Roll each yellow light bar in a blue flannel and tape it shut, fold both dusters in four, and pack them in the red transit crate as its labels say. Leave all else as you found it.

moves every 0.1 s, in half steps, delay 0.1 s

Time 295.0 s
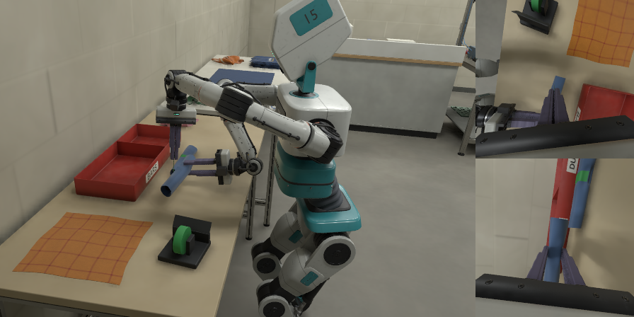C525 R457675600402514515514599498031e491604620 L450649568497600494401496486002e499584515

L473508558506530496500
L479514555504528496500
L485522549504524498500
L489526545504520500500
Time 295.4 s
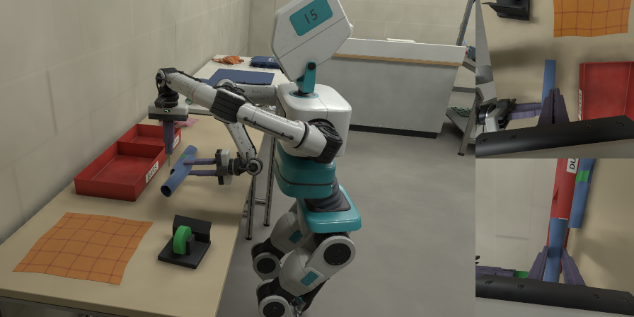C525 R457675600402514515514599498031e491604620 L445651581500600498400500509002e495589528

L493530543502518500500
L494532538502518500500
L497520524
L498506508
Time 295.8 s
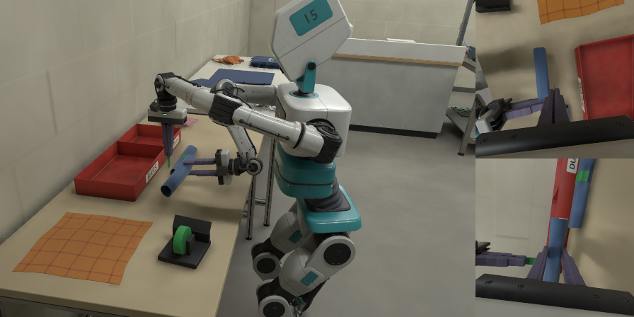C525 R457675600402514515514599498031e491604620 L443658589501600500403501522002e494594535

hold
hold
L506514498e500496492
L512526497
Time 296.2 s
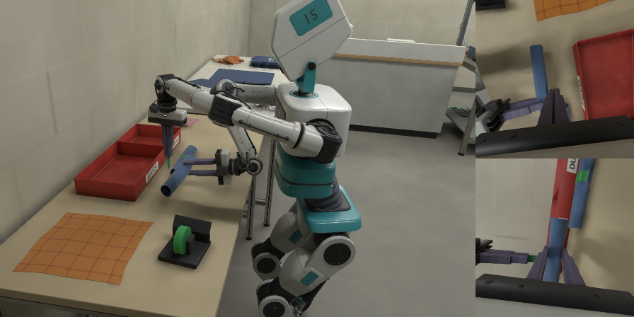C525 R457675600402514515514599498031e491604620 L444659590500600500402500522002e494594534

L514530497
L514530497500502500500
L512524497
L514516497
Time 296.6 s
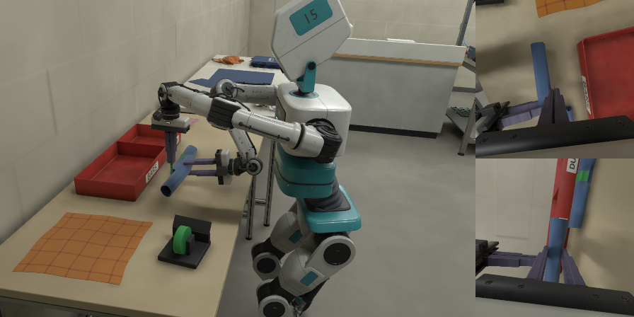C525 R457675600402514515514599498031e491604620 L446665589500600500403500523002e493596530

L516510499
L514506499
L514504497
L514504497
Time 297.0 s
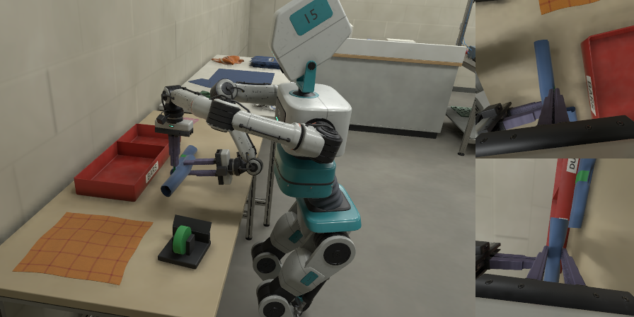C525 R457675600402514515514599498031e491604620 L450667589500600500403500523002e493596528

L514504497500500498500
L512506497500500496500
L510508499498500494500
L508508500498500492500
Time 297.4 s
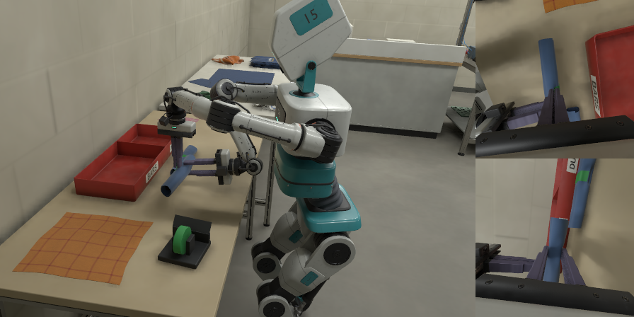C525 R457675600402514515514599498031e491604620 L452669588502600499403503523002e493596527

L508508500498500492500
L506508500500500492500
L504506500500500492500
L502506500498500492500
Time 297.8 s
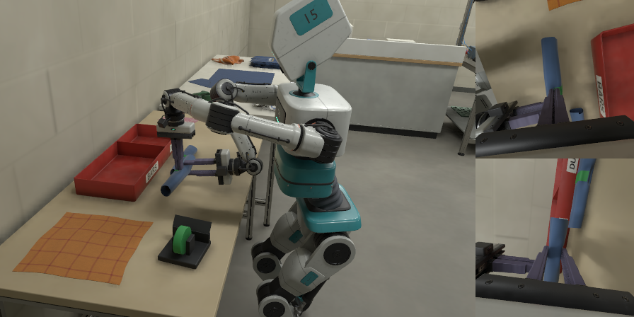C525 R457675600402514515514599498031e491604620 L453670588509600499403509522002e493598529

L502506500498500492500
L502508500498500492500
hold
L502504500
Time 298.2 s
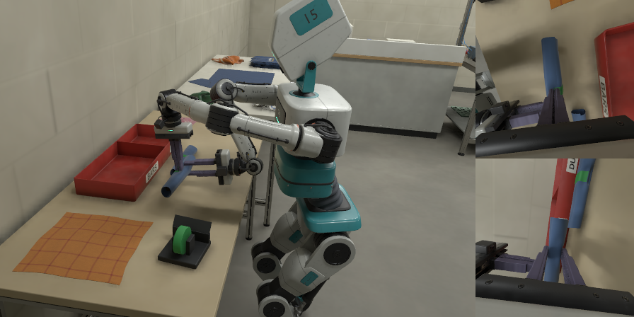C525 R457675600402515515515599498031e491604620 L454671588514599497404514522002e492600533

hold
hold
L506502500500500500510
L510502497500500500518
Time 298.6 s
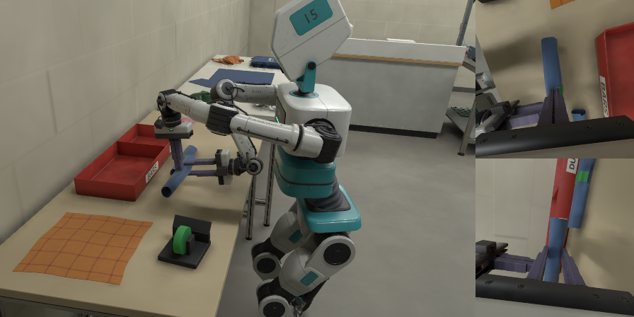C525 R457675600402515515515599498031e491604620 L454671588513599497403514522002e493600532

L512500497
L512500497500500500529
L512500497e502490492
L508496498500500500521
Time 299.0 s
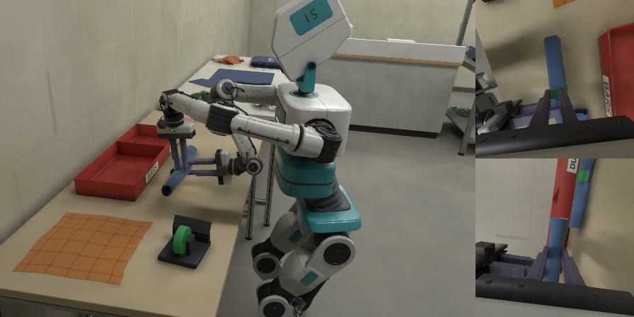C525 R457675600402514515514599498031e491604620 L456671588513599497403514522030e493599530

L508492498
L506490500500500500504
L502484500
L496478500
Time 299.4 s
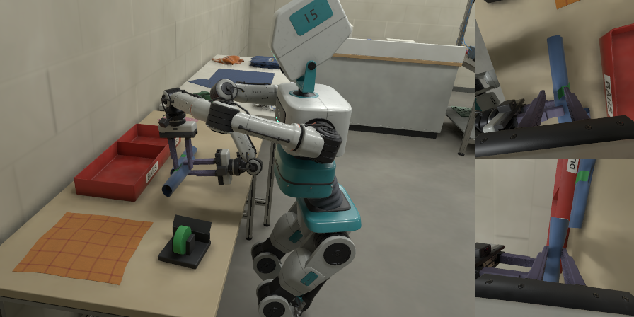C525 R457675600402514515514599498031e491604620 L457668587513599497403514522046e493597529

L486478503
L478484505
L466492508
L455502511500500500503
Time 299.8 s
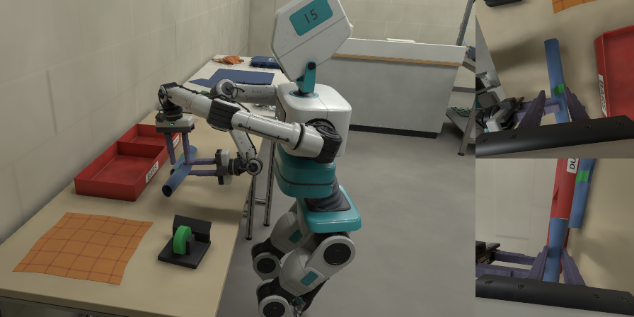C525 R457675600402514515514599498031e491604620 L453664588513599497403514522046e493597534

L449506513
L451508513
L470504506
L490502501
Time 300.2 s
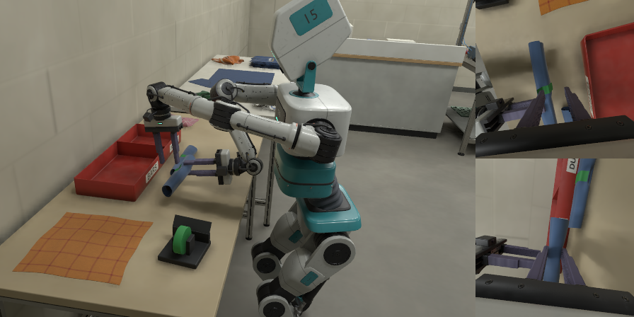C525 R457675600402514515514599498031e491604620 L444666591514599497404514522049e494602547

hold
hold
L500498500500500500500
L500498500
hold
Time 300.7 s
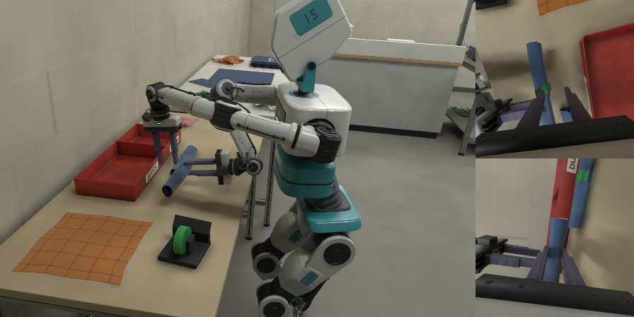C525 R457675600402514515514599498031e491604620 L443666590514599497404514522049e495603549

hold
hold
hold
L502508500
L506516500500498500500
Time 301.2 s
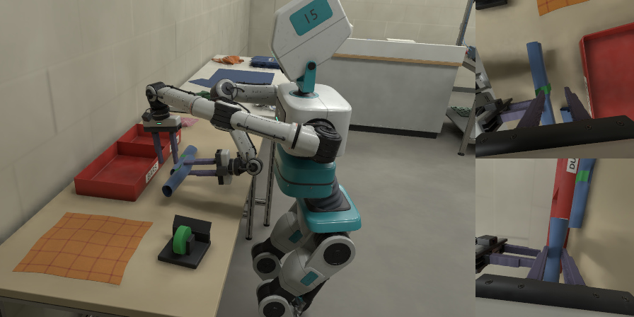C525 R457675600402514515514599498031e491604620 L443666591514599497404514522049e495603548

L506520498500496500500
L506520498
L506516498500498500500
L510512497
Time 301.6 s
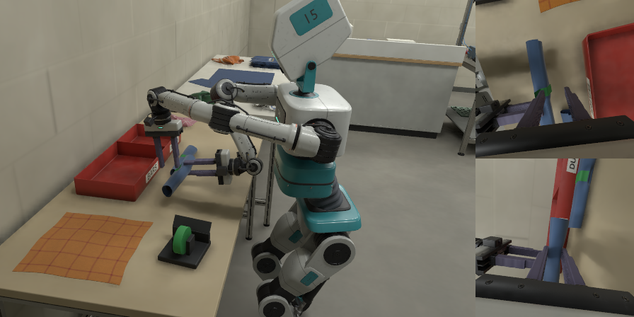C525 R457675600402514515514599498031e491604620 L445671590514599497403514520049e494604544

L512506497e499488480
L512502497e499490480
L512500497e499494482
L510502497
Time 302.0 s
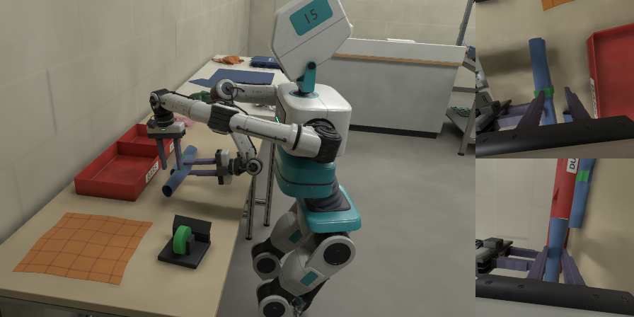C525 R457675600402514515514599498031e491604620 L447672589514599497403514520049e493603540

L506502500
L504502500
L502502500
L502502500
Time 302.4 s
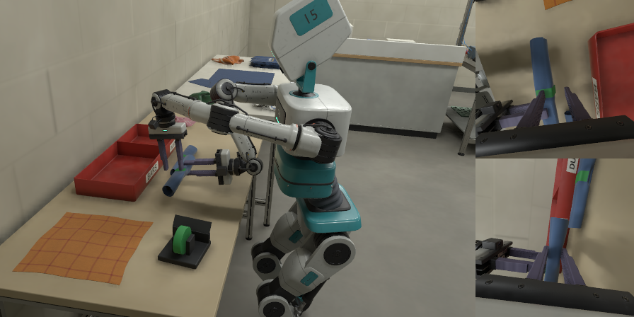C525 R457675600402514515514599498031e491604620 L448672589514599497403514520049e493602539

L504500500
L506496498
L512494497
L516496497500500500497
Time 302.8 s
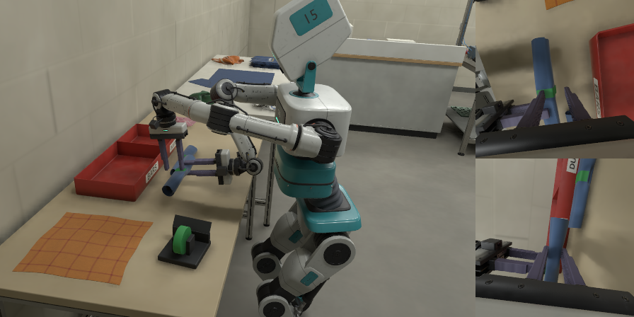C525 R457675600402514515514599498031e491604620 L450671589514599497403514520049e493601537

L518496497
L518498495500500500496
L514500497
L510502497500500500495
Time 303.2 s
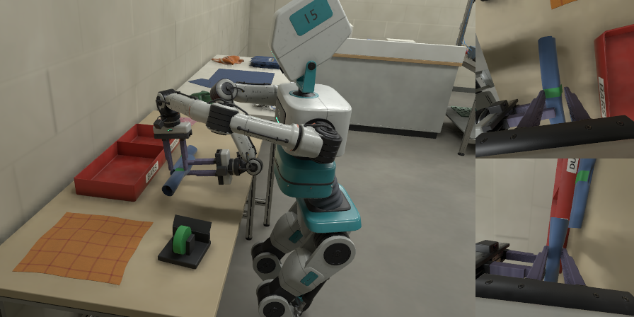C525 R457675600402514515514599498031e491604620 L453671588513599497403514520045e493600533

L508504500
L504506498
L502508498
L502508500500500500497
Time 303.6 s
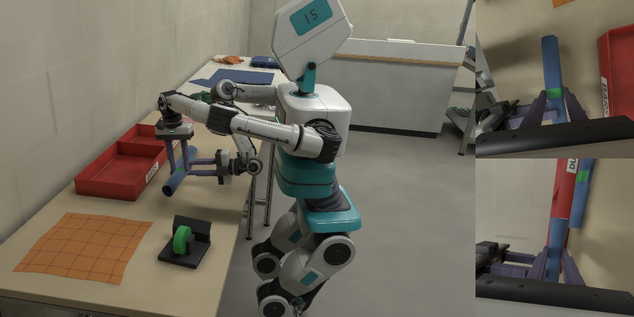C525 R457675600402514515514599498031e491604620 L454672588513599497403514520042e492600532

L502508500
L504510500500500500497
L504512500
L504512500
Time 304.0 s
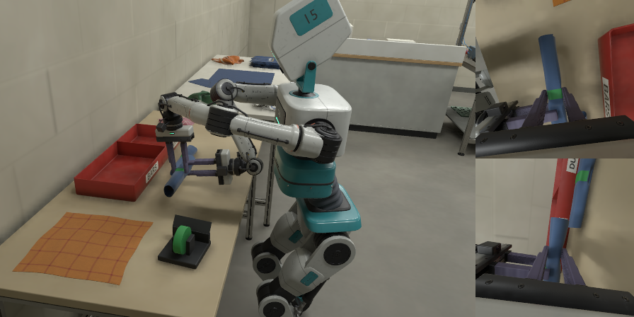C525 R457675600402514515514599498031e491604620 L455674588513599497403513520036e492601531

L502510500
L502512500
L504514500
L504512500
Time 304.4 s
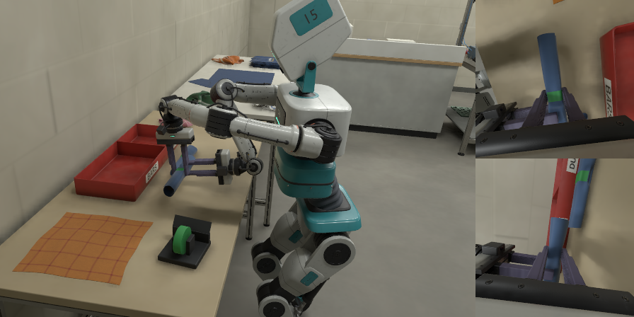C525 R457675600402515515514599498031e491604620 L455677588513599497403513520036e492602531

hold
hold
L500502500500500498492
hold
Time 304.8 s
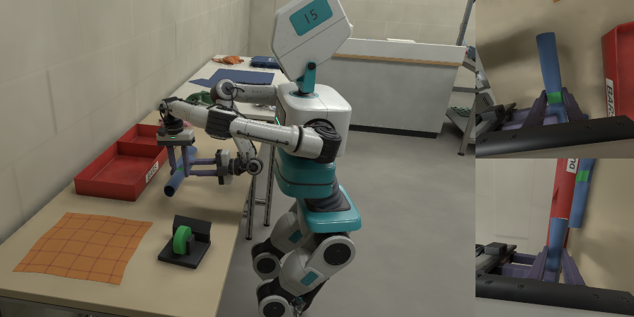C525 R457675600402514515514599498031e491604620 L455678588514599497403514520036e492603531

hold
L502500500500500500492
hold
hold
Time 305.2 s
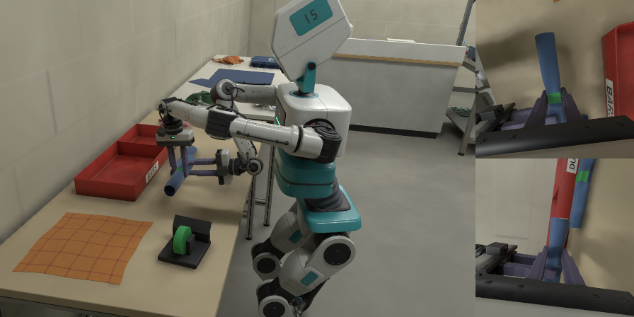C525 R457675600402514515514599498031e491604620 L455678588513599497403514519031e492603531

L504500500500502500492
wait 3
L502500500
hold
hold
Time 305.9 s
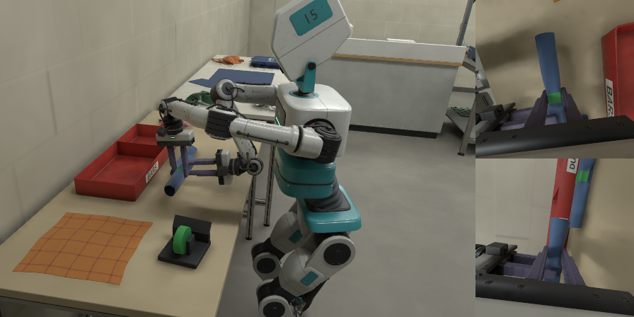C525 R457675600402514515514599498031e491604620 L455678588513599497403513519031e492603531

hold
R498500502500500500523
hold
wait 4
L490500499e500496508
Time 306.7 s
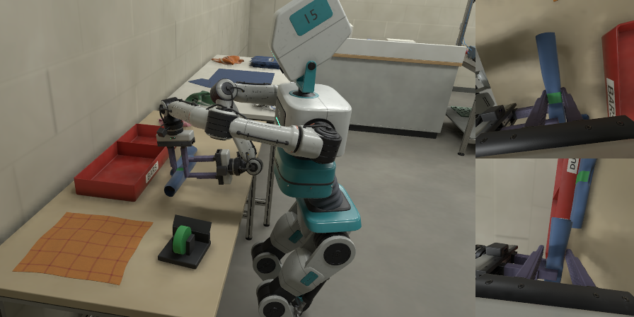C525 R457675600402514515514599498054e491604620 L455678588514599497403514520031e492603531

R502502502 L474502500500498502500
R502500504 L466504500500498504500
R502498508500500496500 L464506498500498506500
R503498512497500490500 L470508496502498506500
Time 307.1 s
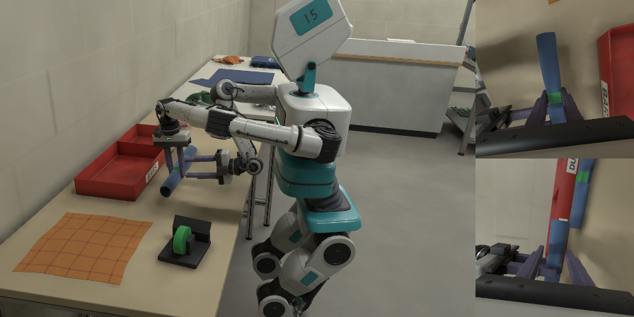C525 R457675601402514515514599498054e491604620 L451679588512599497403513520031e492604534

R505496516497502484500 L475510491
R507494520497502476500 L479512487500498504500
R509492523496500470500 L485514485500498506500
R512490527496500466500 L491514485500498506500
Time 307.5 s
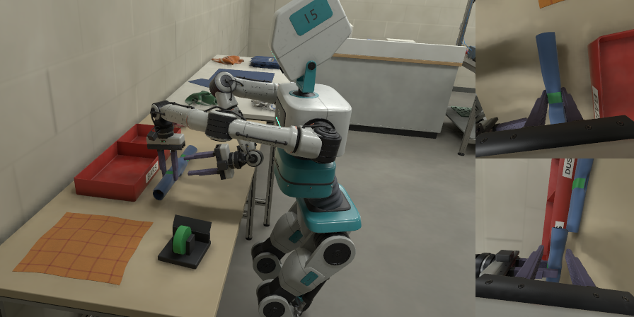C525 R459674605406529515529596495054e490594632 L444682585509600499402509518031e492606533

R514488525494500466500 L491514485500498504500
R514490525494500466500e515442585 L491514485500498504500
R514490527494502468500 L491514485500498504500
R516488525492504468500 L493512486500498504500
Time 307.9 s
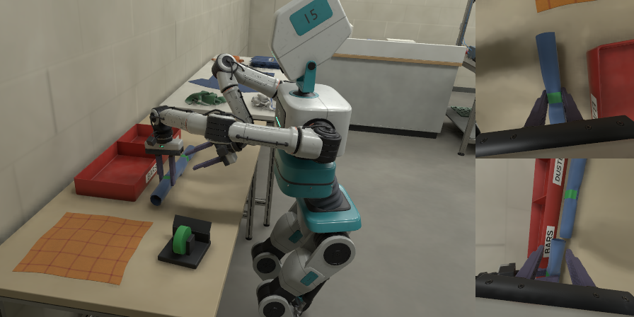C525 R462671611416553514553585492054e493582651 L442685582505600499402505517031e491607529

R516488525492504466500 L493510488500498504500
R516486525492506468497 L493510490
R518484525490508471500 L495510490500500502500
R518484525490508471495 L496508492
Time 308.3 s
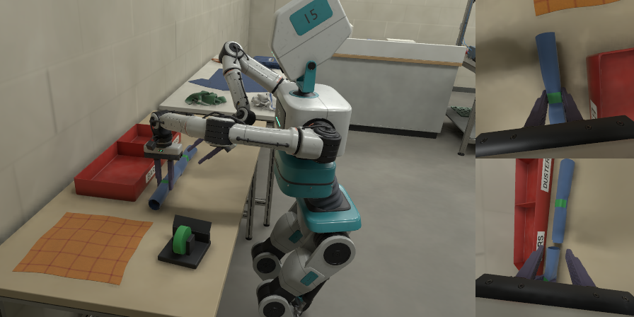C525 R465668616432573513571569484054e500576670 L441688580503600499401503516031e491608527

R518484525490510469500 L496506494500500502500
R517484523490512471500e533492556 L498504496500500502500e500494496
R517482523490514471500 L498504496
R519480523488514471495 L498502498
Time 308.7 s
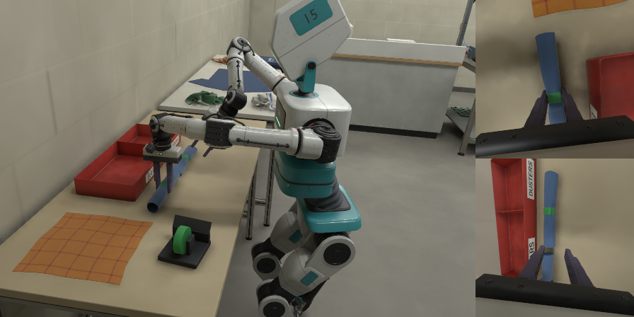C525 R469664621452587511583549473049e507574684 L440690578501600500401501516031e491608526

R519482523488514471500 L498504500
R519482523490514471500 L500504500500500502500
R519480521490514471500 L500504498
R519480519490514473496 L498502496
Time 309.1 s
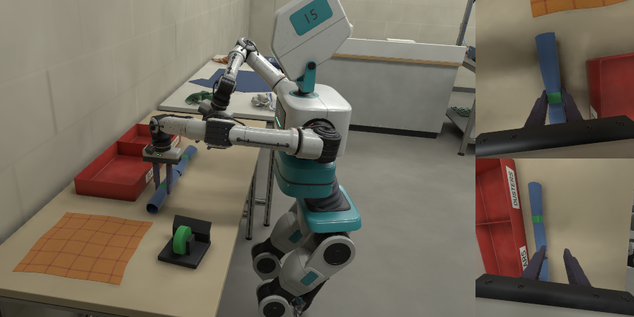C525 R474660626474596506588526460044e512577693 L440691578500600500401500516031e491609525

R517484517491512477500 L496502498
R513488513493510482500 L496504500
R508492507497506490500 L496506500
R504496504500502496500 L494506500
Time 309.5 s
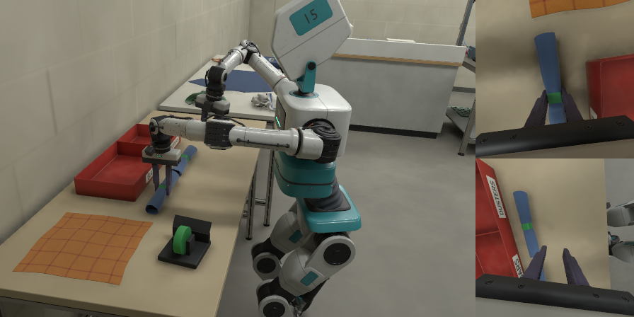C525 R477657630490599501587509452040e514580697 L439692578500600500401500516031e491609526

L492508500
L494506502
hold
L500504500
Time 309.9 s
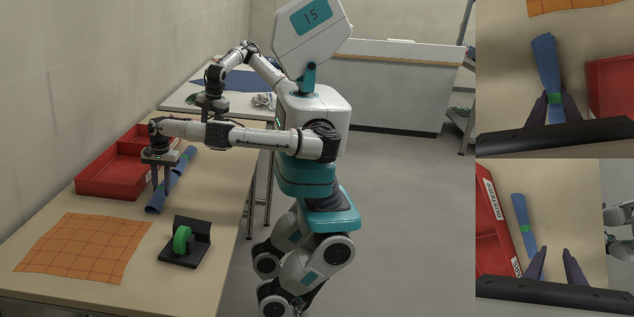C525 R477656630491600501587509452040e514580697 L438693578500600500401500516031e491611527

hold
hold
L500504500500500500523
hold
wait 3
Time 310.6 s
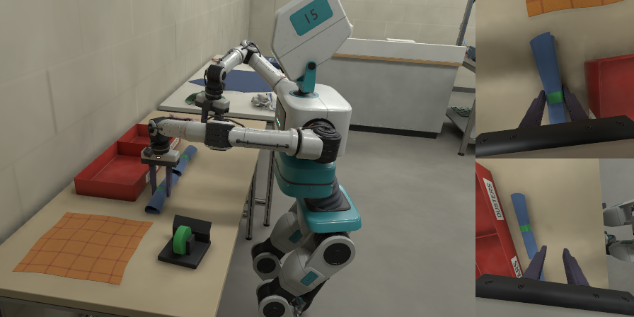C525 R477656630491600501587509452040e514580697 L438693578500600500401500516054e491611527

hold
L500486500
L500464500
R498500500500502500500 L502450498500498500500
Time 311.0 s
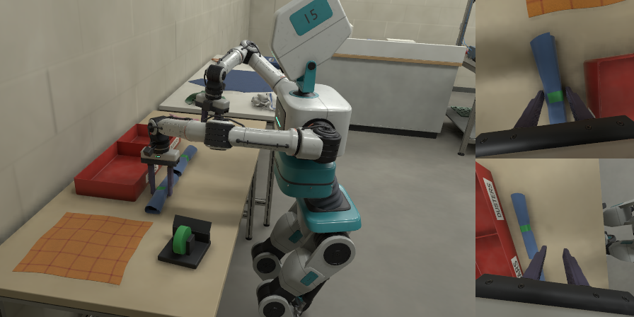C525 R477656630491600501587509452040e514580697 L438689578500600500401500516054e491609527

R496498498500504500500 L504448494500496500500
R492496494498508500505 L511450487500492500500e508462473
R487494491496514502500 L521452479502486502500e509456457
R479490489496522504513e499486488 L532454468502478502497
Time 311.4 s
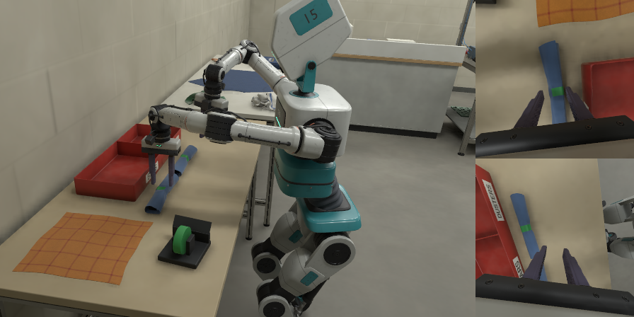C525 R475656629491600501584508446044e513579696 L440678575499600500400499509054e492601521

R473486486494528504500 L542458459500472502500
R471484482494532504508 L547460455500470500500
R469484482494532504500 L549462453502468500500
R467484480492532504508 L549460451502466500496
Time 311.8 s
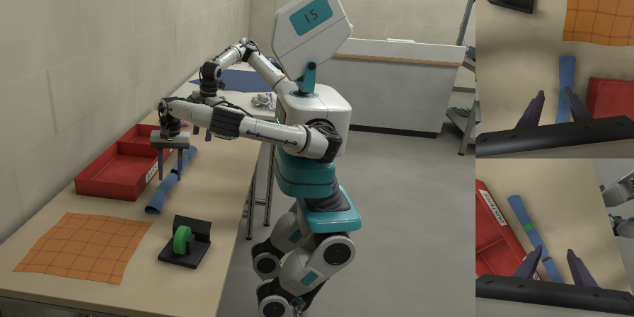C525 R469652625487599499569508428061e512576692 L450669566497600501401497486051e498592505

R469484480492534506500 L549460451500466500500
R469484482494534506507 L551460451500466502500e541464441
R467482484494534504500 L551460451502468502500e545466443
R467484484494534504508 L549462451502468500496e545472445
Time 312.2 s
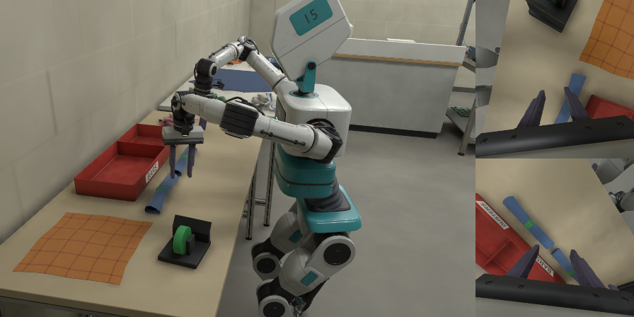C525 R462649621483599498547506412076e510574687 L461660555494600501408495462047e507585492

R467484482494532506500 L549462451500466500500
R469484482492532506508 L549460451500466500500
R469484482492532506500e497486476 L549460451500468502500
R467482482492534506508e496484472 L549460451500468502497
